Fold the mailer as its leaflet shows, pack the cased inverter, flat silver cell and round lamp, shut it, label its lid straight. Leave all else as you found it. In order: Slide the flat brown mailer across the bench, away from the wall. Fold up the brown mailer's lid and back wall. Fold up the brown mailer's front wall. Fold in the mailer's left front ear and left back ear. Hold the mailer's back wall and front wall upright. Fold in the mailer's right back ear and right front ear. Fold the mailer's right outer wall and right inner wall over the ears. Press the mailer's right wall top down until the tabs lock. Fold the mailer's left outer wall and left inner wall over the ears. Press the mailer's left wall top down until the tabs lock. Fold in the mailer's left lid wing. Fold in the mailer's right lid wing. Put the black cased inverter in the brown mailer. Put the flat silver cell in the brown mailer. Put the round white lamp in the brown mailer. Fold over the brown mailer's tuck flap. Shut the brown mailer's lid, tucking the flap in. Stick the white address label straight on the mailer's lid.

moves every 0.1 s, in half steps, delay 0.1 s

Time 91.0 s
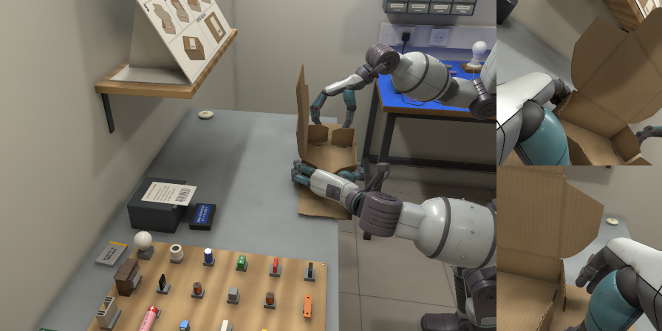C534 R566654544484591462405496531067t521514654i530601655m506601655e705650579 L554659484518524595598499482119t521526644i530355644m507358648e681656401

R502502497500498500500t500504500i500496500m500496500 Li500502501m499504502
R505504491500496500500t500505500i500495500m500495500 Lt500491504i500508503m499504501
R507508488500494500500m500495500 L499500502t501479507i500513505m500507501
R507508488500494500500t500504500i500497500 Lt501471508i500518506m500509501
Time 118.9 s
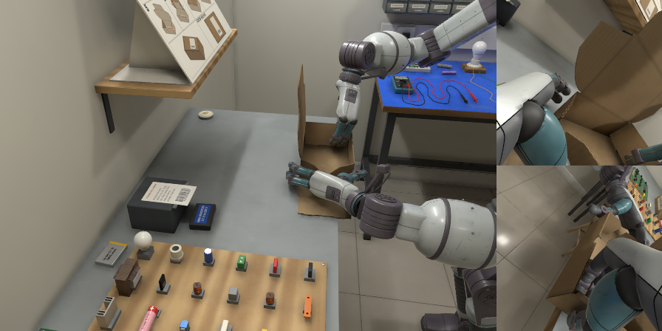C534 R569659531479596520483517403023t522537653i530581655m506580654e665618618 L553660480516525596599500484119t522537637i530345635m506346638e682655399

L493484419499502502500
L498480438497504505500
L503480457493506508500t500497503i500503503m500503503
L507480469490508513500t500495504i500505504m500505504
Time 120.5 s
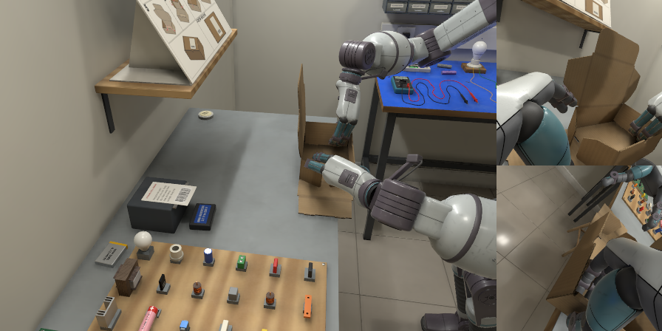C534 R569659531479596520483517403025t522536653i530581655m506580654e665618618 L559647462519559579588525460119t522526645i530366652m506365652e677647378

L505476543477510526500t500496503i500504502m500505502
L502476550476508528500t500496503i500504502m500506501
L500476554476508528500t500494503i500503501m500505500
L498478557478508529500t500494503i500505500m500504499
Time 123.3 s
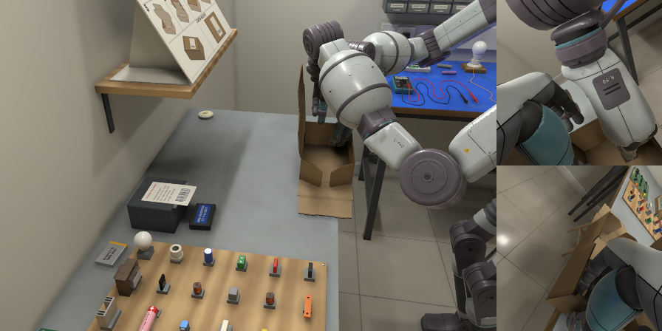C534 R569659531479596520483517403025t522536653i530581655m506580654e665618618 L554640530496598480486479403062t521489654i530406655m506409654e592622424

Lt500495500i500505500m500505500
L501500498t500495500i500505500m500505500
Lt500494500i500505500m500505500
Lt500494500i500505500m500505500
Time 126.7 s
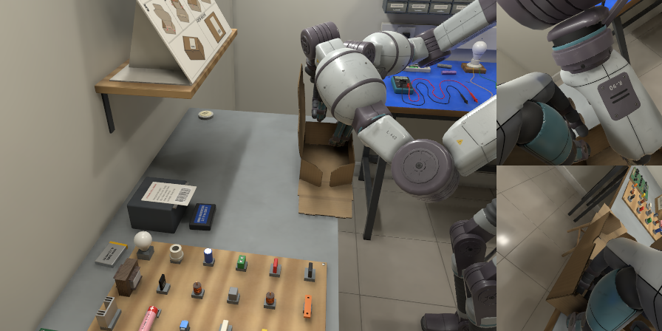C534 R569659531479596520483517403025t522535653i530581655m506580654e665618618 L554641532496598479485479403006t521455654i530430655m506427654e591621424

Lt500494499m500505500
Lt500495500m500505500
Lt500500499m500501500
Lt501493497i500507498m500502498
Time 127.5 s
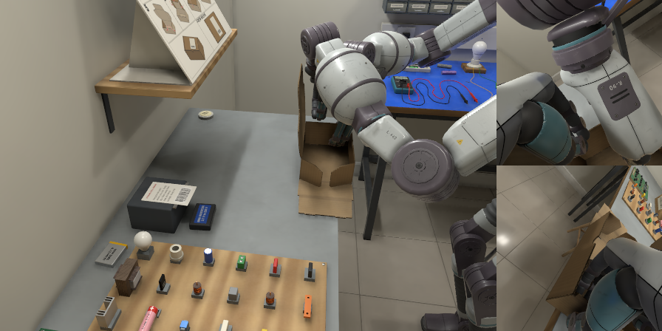C534 R569659531479596520483517403025t522535653i530581655m506580654e665618618 L554641532496598479485479403000t521448652i530436654m506436653e591621424

L503516502
L503520502
L502520501t501498499
L500522500
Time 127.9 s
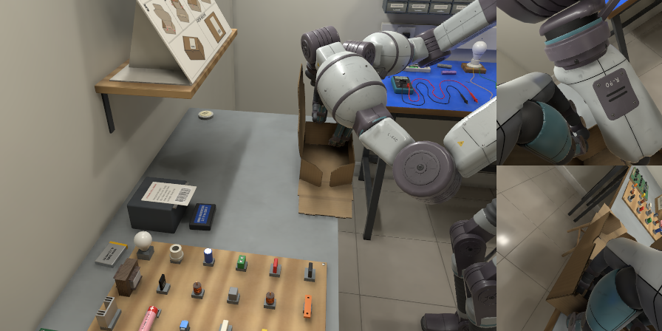C534 R569659531479596520483517403025t522535653i530581655m506580654e665618618 L555644532496598479485479403000t521450653i530435654m506435654e592622424

L501524498
L501526498
Rt500505499m500499500 L499530497i500501500
R500502504t501515497i500493498m500496499 L499528497t501497499m500496502
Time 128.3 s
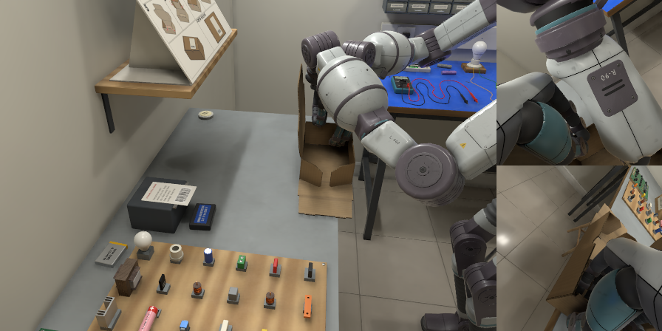C534 R569659531479596520483517403025t522535653i530581655m506580654e665618618 L555646533495598480485480403000t521451653i530438653m506439652e593623423

R499502506t503525492i500486495m500493497
R499500509t504530489i500482493m500492496 Lt501496499i500498501
R499500506i500484495
R500498504t504525491m500494499 Li500497501
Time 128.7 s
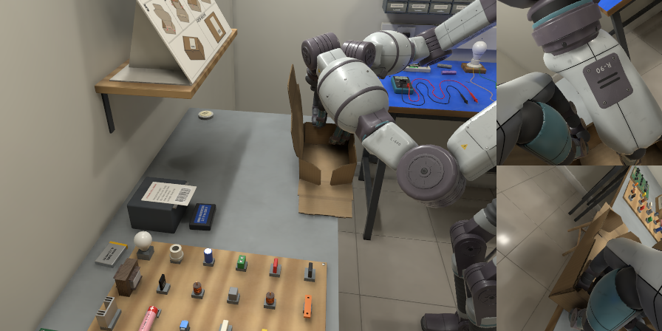C534 R570659532479595521483517403010t521544651i530575653m506574652e666617619 L555647532495598481485480403000t520453653i530439653m506442650e594624422

R501498503t504522492 L501520498t500496499
Ri499486495m500495499 Li501496501
R498498499t504520493i499485495m501493498
Rt504520492i499484494
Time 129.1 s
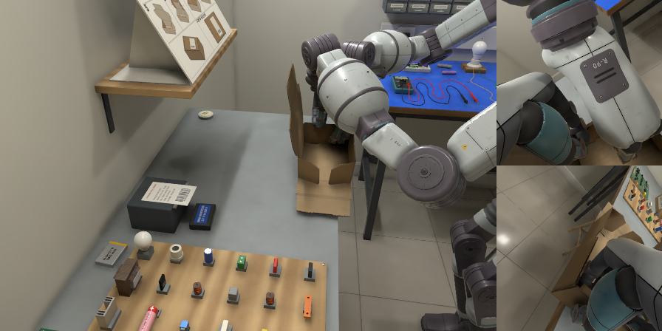C534 R570659533479596520483517403005t521548650i530574653m506573653e667617619 L555648532495598481485480403000t520453653i530439653m506442650e594624422

Rt504521492
Rt504522491i500483494m500492497 Lt500497498
L502514501
L502510501t500497499
L502506501
L502502501
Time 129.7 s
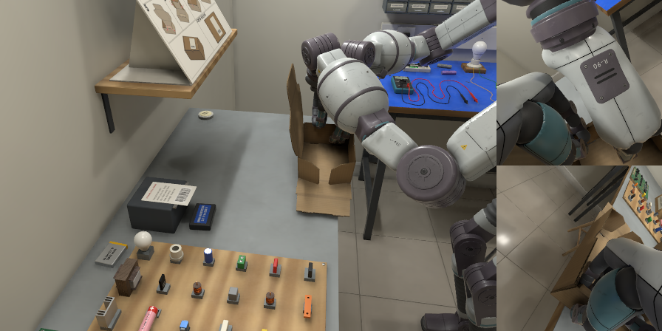C534 R570659533479596520483517403004t521548651i530573654m506572653e667617619 L555647532495598480485480403000t520453652i531439653m506441650e594624422

L502498501
L501496503
hold
Lt501492498i500503499m500499501
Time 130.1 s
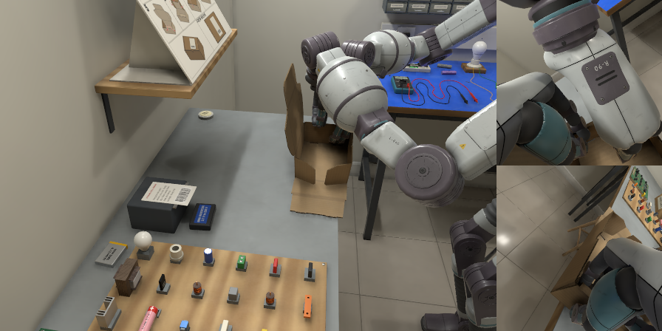C534 R569659533479596520483517403004t522548651i530573654m506571653e667617620 L555647532496598480485479403000t520451652i531436654m506437653e593623423

Lt502482493i499511495m500503498
Lt504472488i499517492m500507497
Lt503481492i499512495m500504498
L500504500t502490496i497506498m500501500
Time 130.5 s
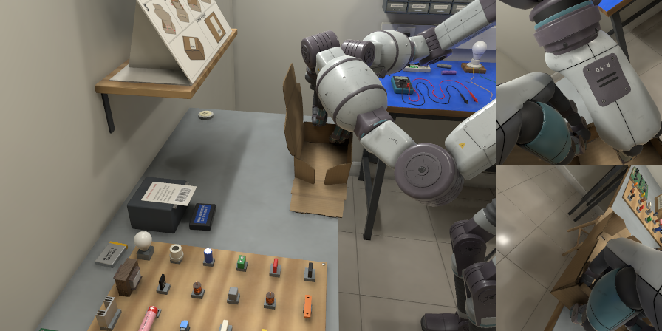C534 R569659533479596520483517403004t522548651i530573654m506571653e667617619 L555646532496598479485479403000t520446651i533438653m506437652e593623423

L501512498t500501500i495498501m500499501
L501522498t500506501i498496501m500497501
L501530498t501505501m500496502
L499538497m499495502
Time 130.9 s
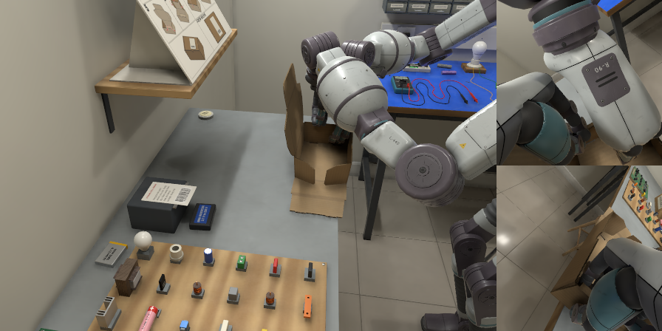C534 R569659533479596520483517403004t522548651i530573654m506572653e667617619 L555647533495598480485480403000t519447651i531438654m506438652e594623423

L500548496t501503501i501495502m499494503
L499554495t502503500
Rt504523491i499482493 Lt502503500m499491505
L499546495i502492503m498490505
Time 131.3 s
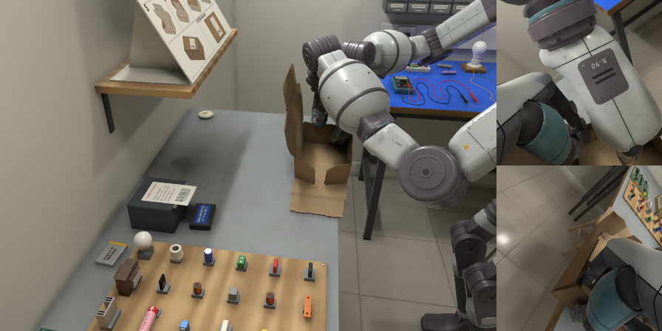C534 R570659533478595521483517403004t521548651i530573654m506572653e667617619 L555648533494598482485481403000t519450651i531441652m506442649e595624422

Li502491503
Lt502502500m498489506
Lm498488507
Lt501502501i502489504
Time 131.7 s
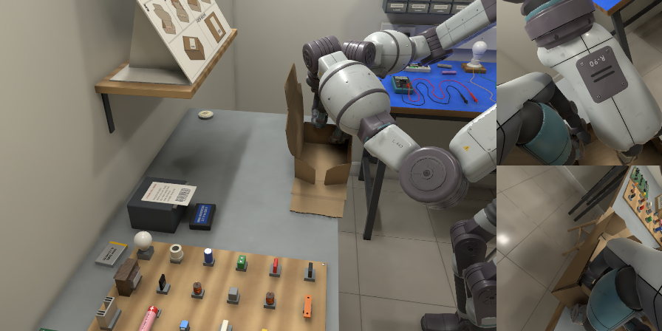C534 R570659533478595521483517403004t521548651i530573654m506572653e667617619 L555649533494598482485481403000t519451650i531442652m506443648e595625422

Lt501502501m497487507
Lt501503501
hold
hold
Lm497486508
Rt506523491
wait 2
L496518495m496485508
L496492495
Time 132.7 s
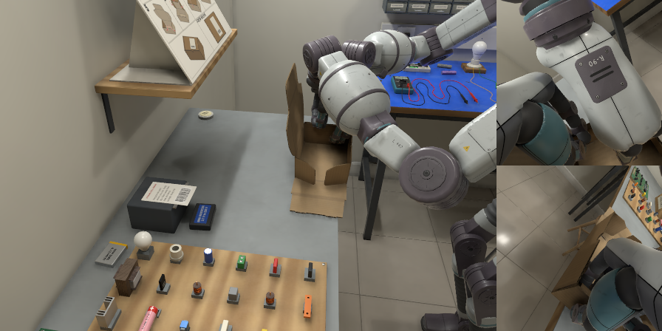C534 R570659533478595521483517403004t521548651i530573654m506572653e667617619 L555649533494598482484481403000t519452650i531442652m506442648e595625422

L497470498
L498452499498498496500t500499500i501496501m498491504
L506456483501492498500t500507502i500492501m500491501
L512472465505482496500t500522503i501477502m500480501
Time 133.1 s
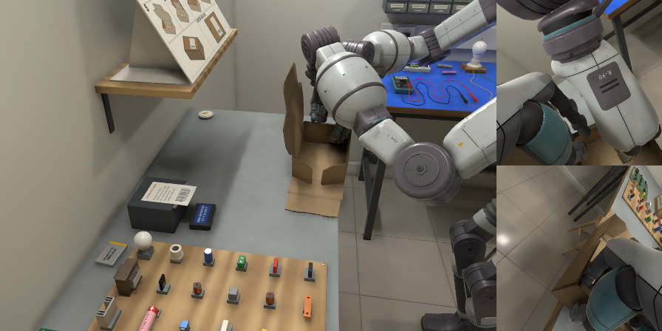C534 R569659533479596520483517403004t522548651i530574654m506572653e666617620 L555642532496598480485480403003t520454650i533432655m502428656e592622423

L506484443510466495500t501532502i499469500m501472500
L495482431517452492500i499479499m501481499
R500502500501500498500 L489484426521444492500i497485498m503487499
L490486424521442492500i498493499m502494499
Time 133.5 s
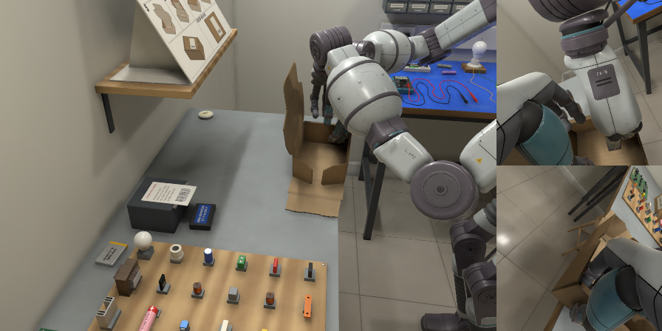C534 R569659533479596520483517403004t522548651i530574654m506572653e666617619 L555636519505600492516491402062t520485653i532402656m503402655e601628408

L495490420521442492500t501501500m502497499
L499496413520444491500i499499499e586540424
L508504406519448493500e598538424
Ri499481492 L513508402519450493500t500499500i500501500
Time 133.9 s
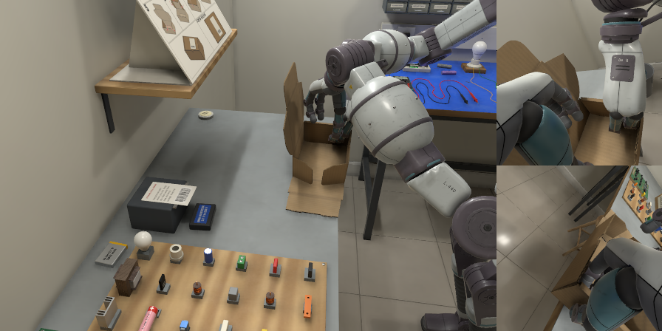C534 R569659533479596520483517403004t522548651i530574654m506572653e666616619 L555635502511599510553503415067t521486653i530398655m505399654e618636392

L514514401519452493500
L513524402517454492500t500499500i500501500
L499532408516452489500
L485536416517450487500
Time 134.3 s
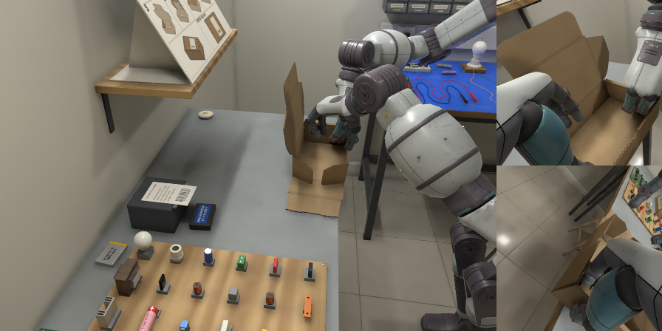C534 R569659533479596520483517403004t522548651i529573654m506572653e666616619 L557637485511596525576508435066t521486653i530399655m505399654e635640380

L470542423517450487500m500501500e592524491
L461548429517450487500
L452554436518448485500
L452552445517450487500
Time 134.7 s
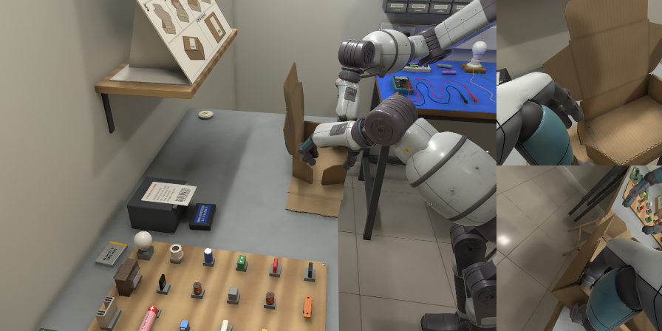C534 R569659533479596520483517403004t522548651i529573654m506572653e666616619 L551645470508591541594507467065t521485653i530399655m505399654e654644377

L467534466510468492500
L487516487
L497504501500498500500
hold
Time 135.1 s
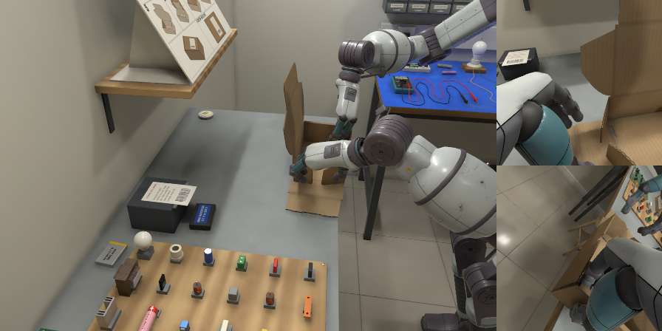C534 R569659533479596520483517403004t522548651i529573654m506572653e666616619 L545651464504588548599503486065t521485653i530399655m505400654e661647381

L500506504i500499500m500499500
L496526518500502500500
L493546535500504500500t500499500i500501500m501500500
R500502500 L497538543498502499500
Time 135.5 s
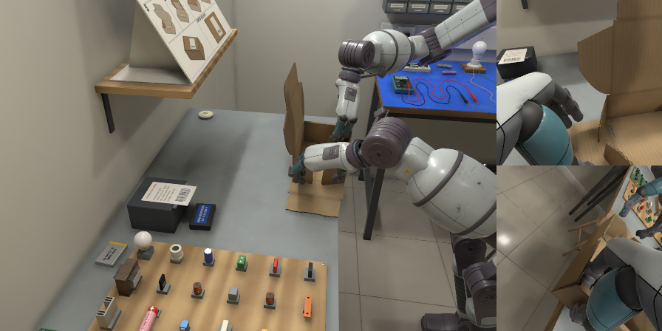C534 R569659533479596521483517403004t522548651i529573654m506571653e666616619 L545655468505587548599503484066t521485653i530399655m505399654e661649384

L505516545497496501500t500498500m500502500
L512500545491496504500t500495500i500504500m500505500
Rt504522491 L515498542484496507500i500505500
L508496529487498506500i500502500m500501500
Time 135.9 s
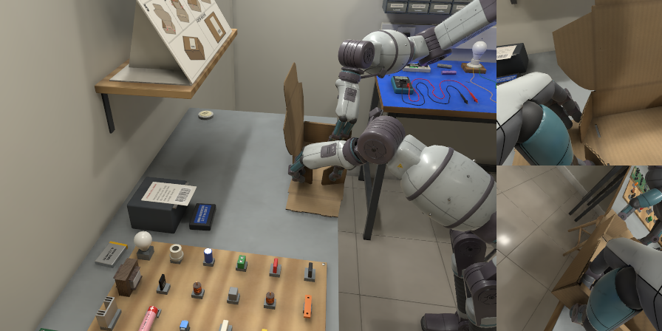C534 R569659533479596521483517403004t522548651i529573654m506571653e666616619 L546657476502590543599504486058t521481653i530403655m506403654e661651391

L503500511495500501500t501486499i500509499m500504499
Lt502476496i500515497m500508498
Lt502477496i500515497
Lt501491498i500506499
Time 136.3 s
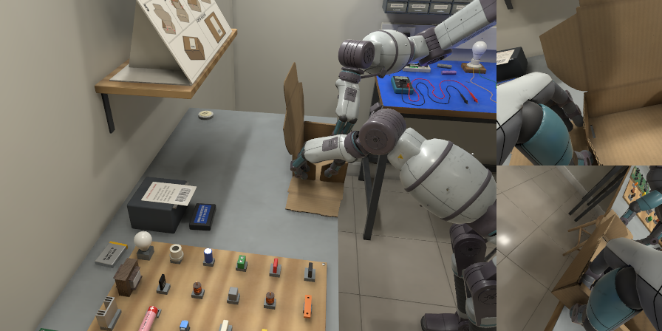C534 R569659533479596521483517403004t522548651i529573654m506571653e666616619 L546657478502591541599504486033t522465651i530414653m506409653e660651392

Lt500505502i500497502m500499501
Lt499511503i500493502m500497501
L502504508499496495500t500500501i500503501m500504501
L505510522498490487500t500497500m500506500
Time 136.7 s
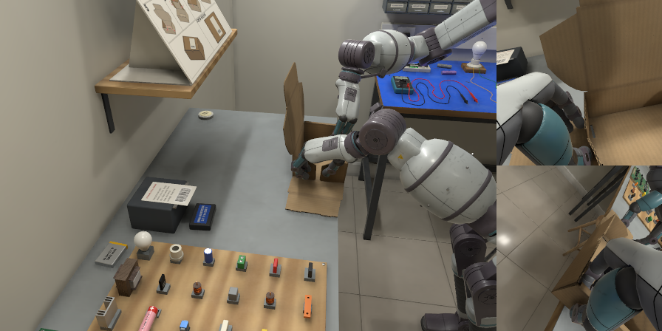C534 R569659533479596520483517403004t522548651i529573654m506571653e666616619 L546657478502591541599504487034t522466652i530413654m506409653e660651392

L510512534498492487500t500496500i500505500m500505500
L510508537498500492500t500504501i500498500m500500501
L508502533499506497500t499510502i500494501m500497501
L507498527500506500500t499514502i500490501m500493501
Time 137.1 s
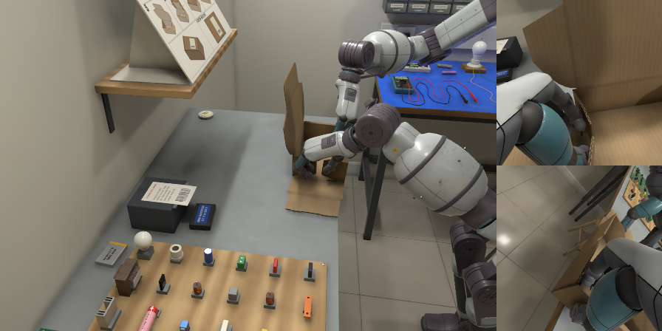C534 R569659533479596521483517403004t522548651i529573654m506571653e666616619 L548659484507591540599497490028t522464652i530417654m506414654e659653398

L507500523t500509501i500495501m500498500
L508500521501504503500t500510500i500493500m500496500
L506500518501504503500t501511500i500491500m500495500
L504500509500504500500t502514500i500488500m500492500
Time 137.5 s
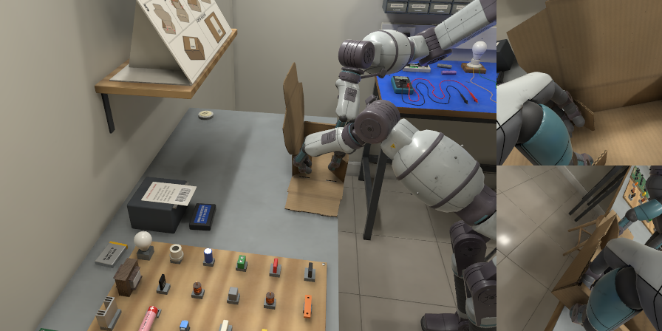C534 R569659533479596521483517403004t522548651i529573654m506571653e666616619 L550659489508591540599498486046t520476653i530409655m506409655e657653401

Lt502512500i500489500
L500500500
Li501495499
Li501497499
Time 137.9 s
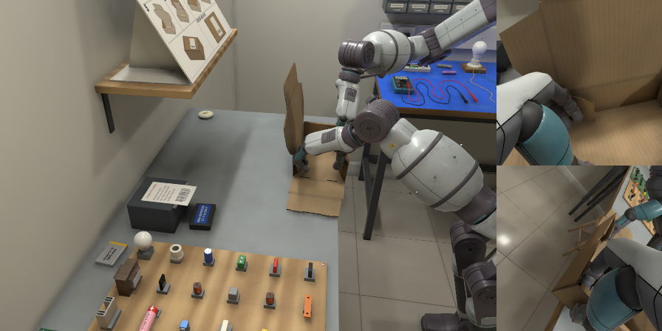C534 R569659533479596520483517403004t522548651i529573654m506571653e666616619 L550659489508591540599497485066t522487653i529398655m506402655e657653401

Lt500494500i500501500m500501500
Lt500487499i500506500m500503499
Lt501480498i500511500m500505499
Lt501480497i500513499m500506499
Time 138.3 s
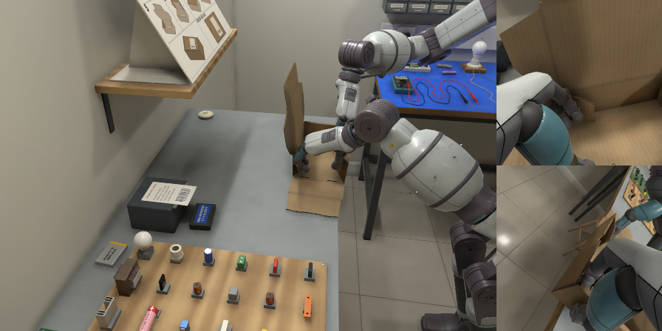C534 R569659533479596520483517403004t522548651i529573654m506571653e666616619 L550659489508591540599497485056t521479653i530401654m506404654e657653401

L497500501t501491499i500508500m500502500
Lt500502501i500501500m500499500
Lt500509502i500496501m500497501
Lt500510501i500494500m500497500
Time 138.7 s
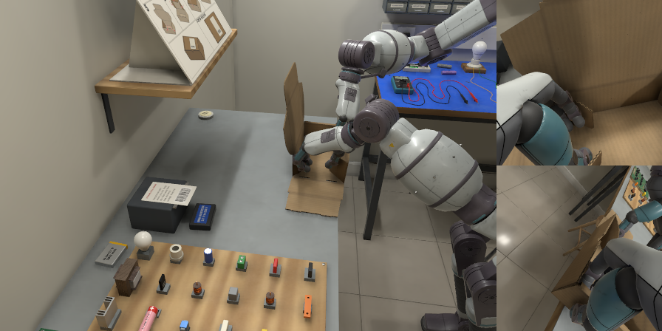C534 R569659533479596521483517403004t522548651i529573654m506571653e666616619 L549659489509591540599497485038t522467652i530411654m506406654e657653401

L499500497500498500500t500509501m500497500
L497502482500496500500t500507500i500496500m500498500
L495502466499494497500t500505501i500496501
L493502461499492497500t500504500
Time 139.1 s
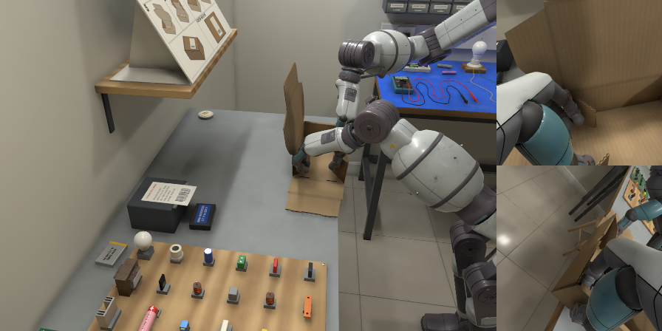C534 R569659533479596520483517403004t522548651i529573654m506571653e666616619 L549659487508591540599497487052t522477653i530406654m506403654e657653400

L492498463499492502500m500499500
Rt504521492i500480492 L491494464501500510500t500502500i500499500
L490486463502508515500t500502500
L489482456502508513500t500503500i500498499m500498500
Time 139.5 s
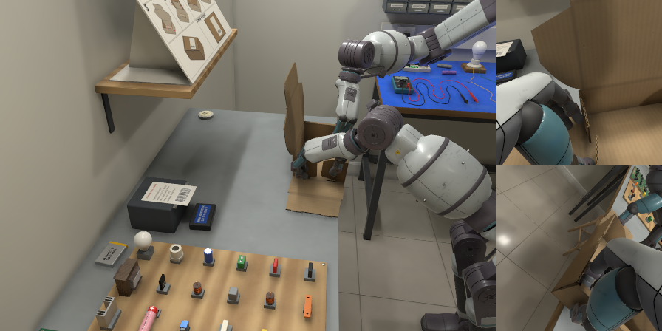C534 R569659533479596520483517403004t522548651i529573654m506571653e666616619 L547658479504591540599500489057t522480653i530403655m506402654e660653396

L490482454t500505500i500495499m500496500
L492488471t500506500i500494500m500495500
L496498491t500505500
hold
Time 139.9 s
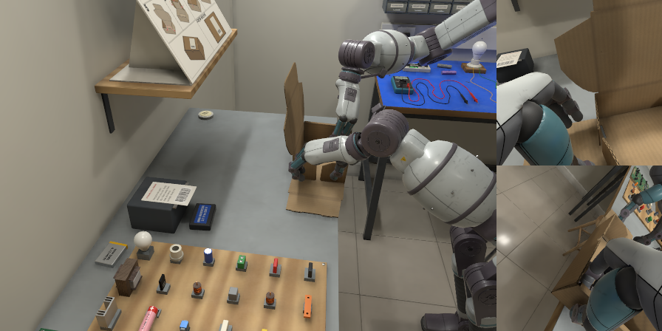C534 R569659533479596521483517403004t522548651i529573654m506571653e666616619 L545655472501591541599505487066t521485653i530398654m506398654e660650388

L500500500
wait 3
L501500498
hold
hold
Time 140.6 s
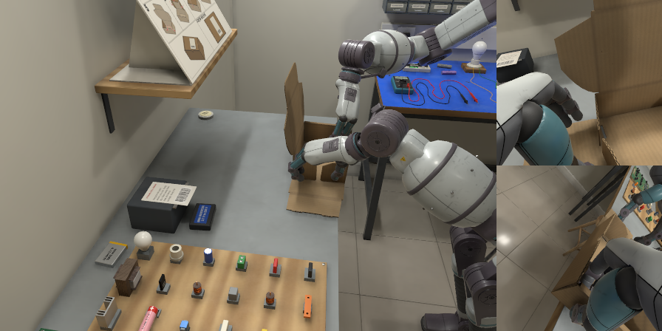C534 R569659533479596521483517403004t522548651i529573654m506571653e666616619 L545655472501591541599504487069t521487653i530397655m506397654e660650388

R500500500500498500500
R504500500500494500500 L511500497500496500500
R509500501500490500500 L524500496500492500500
R511500502500488500500 L531500495500490500500
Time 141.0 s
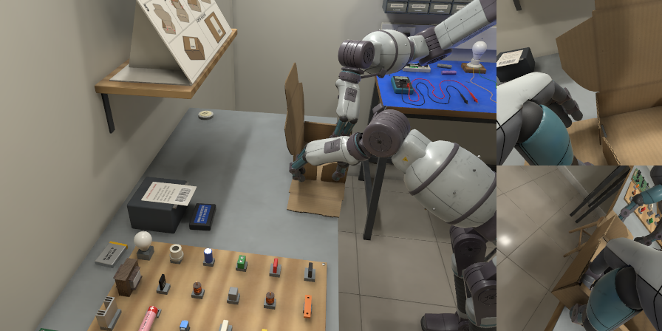C534 R570659533478596520487517402004t522548651i529573654m506571653e667616620 L547655472500591541599504489069t521487653i530397655m506397654e663651388

R511500502500490500500 L529500494500490500500
R505500503500492500500 L518498497
R502500501
hold
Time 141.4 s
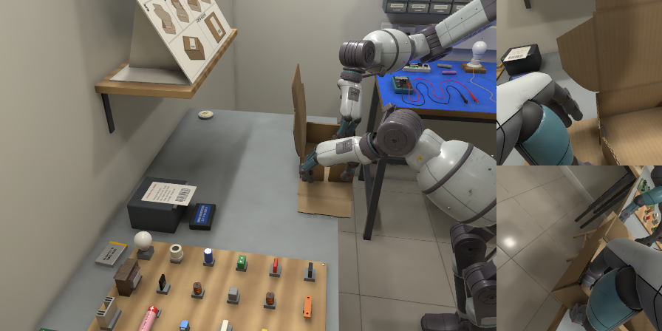C534 R572659534477596518492517402004t522548651i529573654m506571653e667615621 L552655471498591541600505494069t521487653i530397655m506397654e668652389

hold
Rm500495498
hold
R500498500
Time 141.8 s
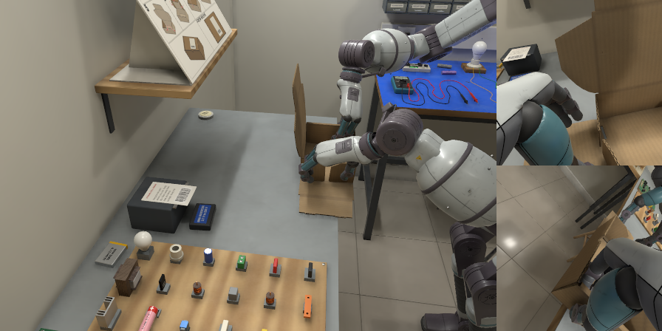C534 R571659533477596518492517402004t522548651i529573654m506571653e667615621 L551655471499591541600504494069t521487653i530397655m506397654e668652389

R499496502
hold
hold
hold
L508486484495516509500
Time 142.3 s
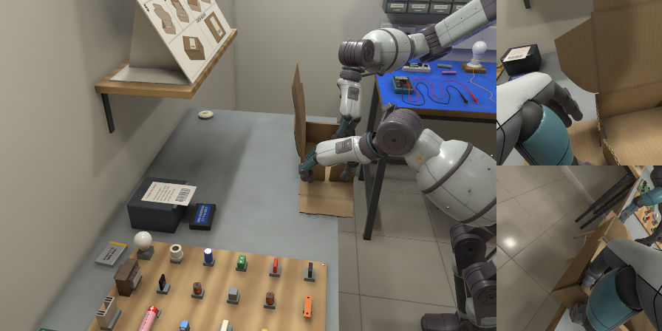C534 R571659534477596518492517402004t522548651i529573654m506571653e667615621 L551655471499591541600504494069t521487653i530397655m506397654e668652389

L514472469491534518500
L516470465489546526500
Rt503517494i500485494m500496498 L517484475489550526500
Rt501506498i500495498m500499499 L516492486489550526500
